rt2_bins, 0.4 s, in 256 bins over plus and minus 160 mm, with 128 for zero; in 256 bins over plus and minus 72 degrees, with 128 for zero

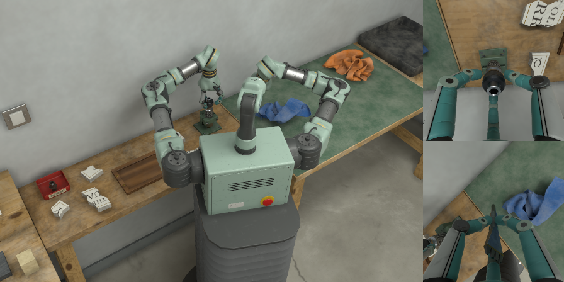R 572 -192 177, 46 3 -89, -66 -65 -37, 7, tips 0 -11 146, 10 6 146, -10 6 146. L 560 18 160, 0 1 -100, -75 66 0, 46, tips 0 30 146, 27 -16 146, -27 -16 146. Base. Camera -965 295 1478, 69 -13 -71, -18 -98 0

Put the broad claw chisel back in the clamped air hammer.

0 128 128 128 128 128 128 255 128 128 128 128 128 128 128 128 128 128 128 128 128 128 126 190 128 130 128 126 129 128 131 130 128 128 128 128
